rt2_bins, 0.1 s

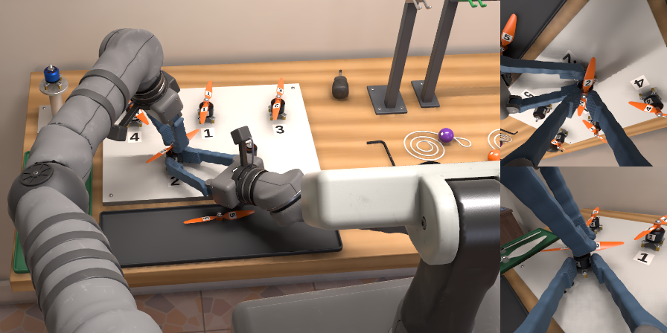R 727 120 32, 73 62 -28, 65 -76 0, 24. L 744 127 71, 19 -28 -94, 82 57 0, 10. Camera -324 252 1096, 68 -17 -71, -20 -98 4

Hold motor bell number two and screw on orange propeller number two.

0 128 128 128 128 128 128 255 128 128 128 128 128 124 244
